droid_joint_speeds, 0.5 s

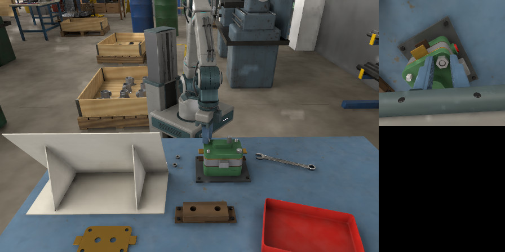R joints 33 10 -10 118 2 52 119, 359 -270 120, 0 0 -100, -29 96 0, 24. Torso joints 432. Base. Camera 837 -902 635, -57 64 -51, 75 66 -1

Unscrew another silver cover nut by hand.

[-0.08, 0.00, -0.08, 0.00, 0.00, 0.00, 0.64, 1.00, 0.000, 0.000, 0.000, 0.000]
